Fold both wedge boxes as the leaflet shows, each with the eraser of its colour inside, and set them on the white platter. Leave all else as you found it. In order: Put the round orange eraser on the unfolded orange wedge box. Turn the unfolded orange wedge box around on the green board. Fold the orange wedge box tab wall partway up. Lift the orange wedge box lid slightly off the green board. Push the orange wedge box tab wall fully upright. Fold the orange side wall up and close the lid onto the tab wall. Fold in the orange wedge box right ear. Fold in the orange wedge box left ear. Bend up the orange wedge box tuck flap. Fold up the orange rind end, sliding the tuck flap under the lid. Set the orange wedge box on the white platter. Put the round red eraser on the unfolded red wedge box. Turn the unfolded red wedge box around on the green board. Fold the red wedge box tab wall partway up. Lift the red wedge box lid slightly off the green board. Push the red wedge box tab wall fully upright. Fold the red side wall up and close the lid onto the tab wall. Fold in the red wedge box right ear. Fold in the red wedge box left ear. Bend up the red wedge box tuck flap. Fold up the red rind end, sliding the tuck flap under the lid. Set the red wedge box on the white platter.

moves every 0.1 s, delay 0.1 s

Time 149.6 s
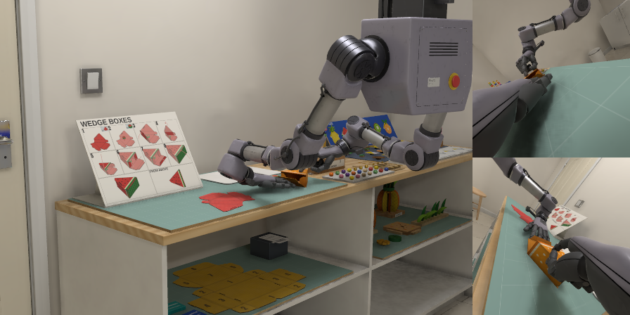C510 R574622825462592492410461479000t533578595i527615619m505540564r489537559l473536554e655593768 L533638792531593520423536448027t556396574i530358598m505351606r480358600l456378585e549582714

L508489510m500495495
Lm500493493r500496496
L504495504m500492492
Ri499494503 Lr499495494
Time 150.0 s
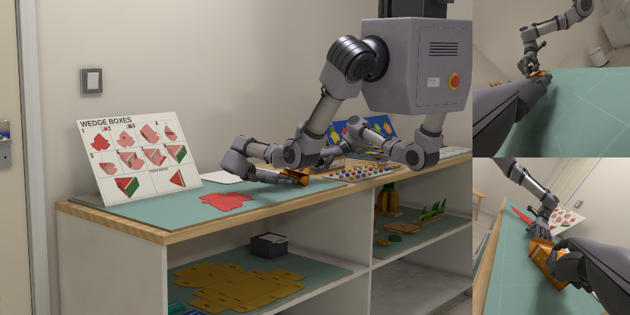C510 R574622825461592491410461480000t533578595i527615619m505540564r489537559l473536554e655593768 L535636794530593520423536447026t556396574i530357597m505352608r480358601l456378585e550582715

Ri499493503 Lm500493492r500496495
Ri499492504 L501498501m500492491r499495494
Ri499491504 L498501497m500491490r499494493
Ri499490504 L494505493m500490488r499494492
Ri499489505 L491506489m500491489r499494493
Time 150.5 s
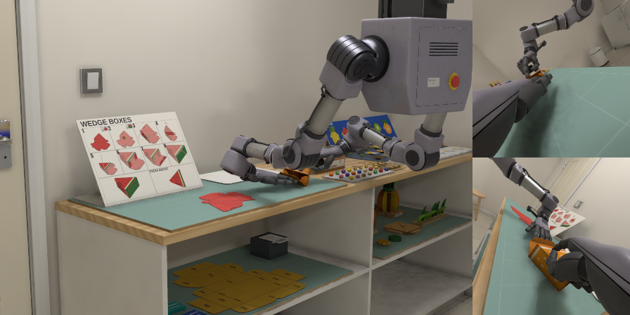C510 R574622825461592491410460480000t533578595i527615619m505540564r489537559l473536554e655593768 L534637793530593520423536447028t556396574i530357597m505349605r480356598l456378585e549582714

Ri499488505 L489504487m500492490
Ri499487505 L488499484r500498497
R502502498i499488504 L488491486r500501500
R501498499 L489480492m500502503r500502502
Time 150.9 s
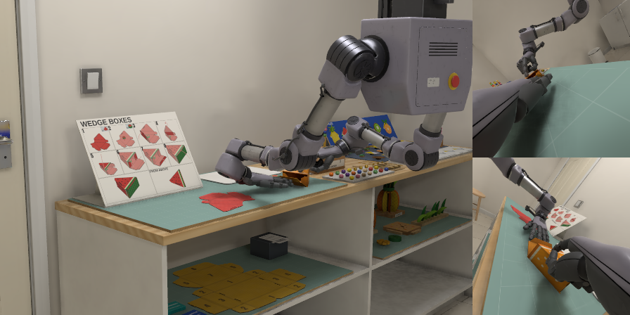C510 R574622825462592491410461480000t533578595i527614620m505540564r489537559l473536554e655593768 L530638789530593520423537448032t556396574i530357597m505341594r479351592l456378585e547583711

R500494499i499489504 L492470500m500504505r500501501
R499491501i499489503 L493464506m500504505
R495490504i499491502 L494461512500499499500m500503504r500499498
R489490507501500498500i499492502 L495460519500498499500m500503503r500499498
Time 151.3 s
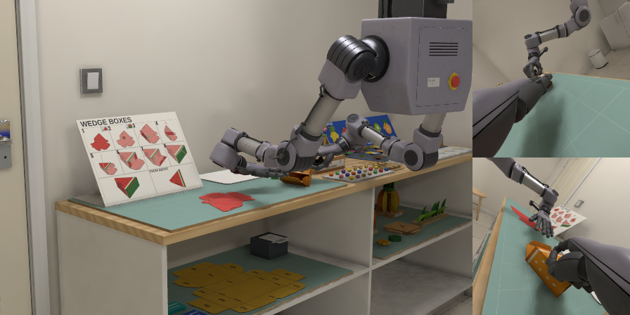C510 R574620824463593491410462479000t533578595i526604624m505540564r489537559l473536554e654592768 L526627788531593521423537448030t556396574i530357597m505344599r480356599l456378585e545583709

R488492507i501506498 L497460524500497500500r500499498
R492495504i501510497 L498460524m500501501r500498497
L499464521500498500500
Ri501505498 L500472517r500497497
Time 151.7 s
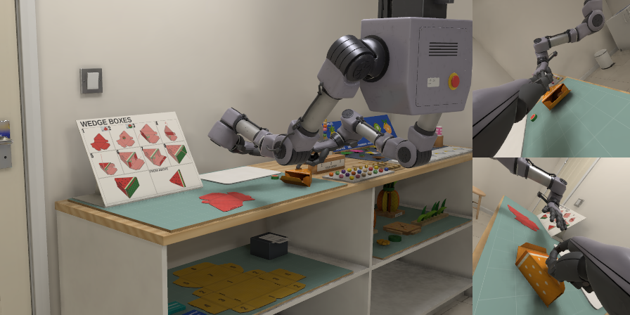C510 R570617827465593492409464479000t533578595i526605623m505540564r489537559l473536554e649591770 L524610797530593522425537445029t556396574i530357597m505347602r480358601l456378585e543579716

R500500500 L499482511500499500500
L499492505500499500500r500497496
L500498501r500498497
Lr500499499
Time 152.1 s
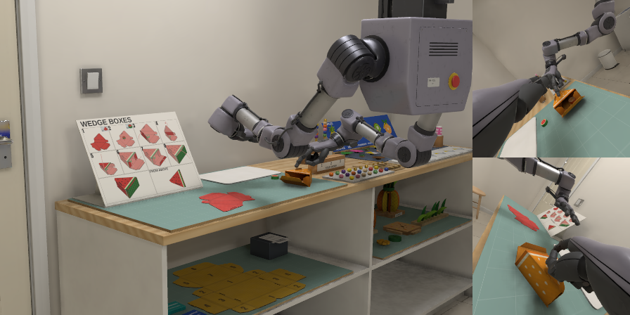C510 R570617827465593492409464479000t533578595i526610621m505540564r489537559l473536554e649591770 L524601802530593522426537444029t556396574i530357597m505346602r480355598l456378585e542575720

Lr500501500
hold
R501500500 L500501500r500501501
R507501499 L503505497498501501500
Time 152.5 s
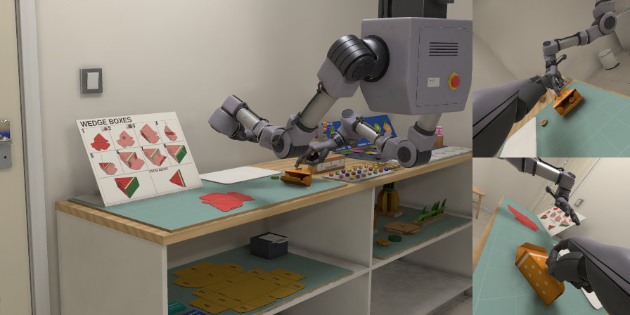C510 R570617827465593492409464479000t533578595i526610621m505540564r489537559l473536554e649591770 L524601802530593522426537444029t556396574i530357597m505346602r480356598l456378585e542575720

R514503498499501500500 L507509494495501503500
R519505498499502501500 L513516491491502505500
R520505498 L517521488488503507500
R515507499500501501500 L519524486485503508500
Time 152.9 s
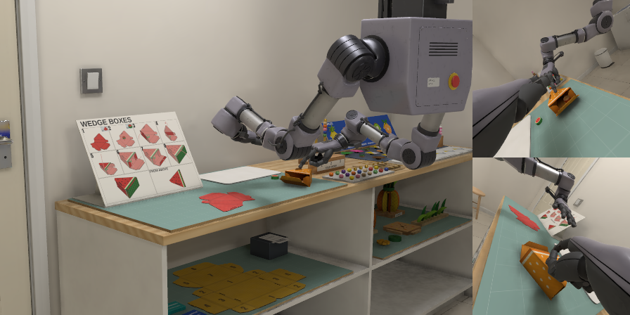C510 R576618826464593492409463481000t533578595i526610621m505540564r489537559l473536554e657592769 L528606798525596513423528443029t556396574i530357597m505346602r480355598l456378585e548577721

R507509499 L520525486485503508500
R502511500 L518523489487503507500
R500511500 L516521493489503506500
R500508500 L513520500493502504500
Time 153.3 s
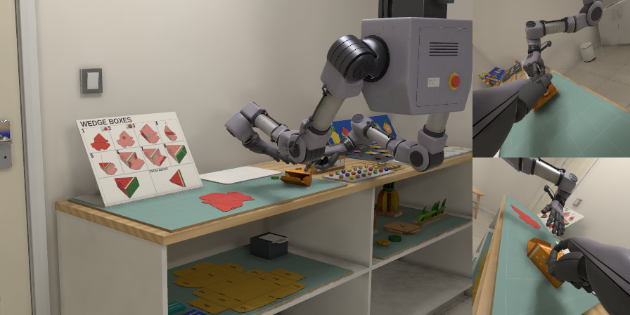C510 R579621826463593492409462481000t533578595i527611620m505540564r489537559l473536554e659593769 L535616792516598492419508442029t556396574i530357597m505346602r480355598l456378585e558578725

L511519507
Ri500498501 L508518509
L507515509
Ri500497502 L507511508
